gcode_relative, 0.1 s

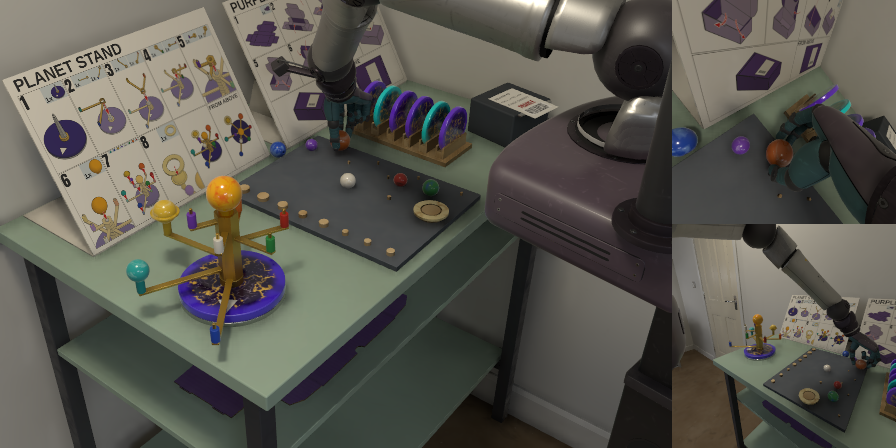R 679 -123 38, 0 0 -100, 49 -87 0, 34, tips 15 22 124, 24 70 125, 6 71 125, -10 41 63, -21 40 57. Base. Camera -308 833 764, 60 -57 -56, -69 -72 0

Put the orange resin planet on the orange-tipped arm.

G91 G1 X-1.3 Y2.4 Z7.4 A0.0 B0.0 C0.0 S19.4
